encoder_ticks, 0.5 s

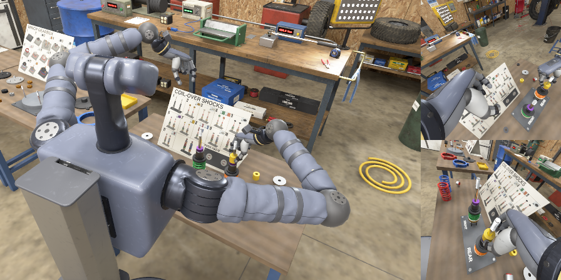R joints 67 64 -65 111 103 -60 1, 469 -180 974, -25 26 -93, 70 72 1, 16, tips 15 26 124, 15 68 126, 6 45 62, -10 43 56, -22 42 51. L joints 110 39 -87 85 112 -64 25, 580 81 1182, -20 -35 -92, -86 50 -1, 28, tips 15 -17 124, 15 -77 125, 6 -43 74, -10 -40 66, -21 -39 59. Torso joints 670. Base. Camera -372 -400 1687, 75 29 -60, 39 -92 5
2805,2779,1309,3309,3217,1368,2058,16,15,26,124,15,68,126,6,45,62,-10,43,56,-22,42,51,3298,2496,1052,3011,3324,1323,2329,28,15,-17,124,15,-77,125,6,-43,74,-10,-40,66,-21,-39,59,670,0,0,2048

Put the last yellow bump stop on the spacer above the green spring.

2804,2779,1309,3310,3217,1369,2059,26,15,18,124,15,75,125,6,44,68,-10,42,61,-22,41,54,3299,2496,1053,3011,3324,1323,2329,29,15,-16,124,15,-77,125,6,-44,73,-10,-40,66,-21,-39,59,670,0,0,2048
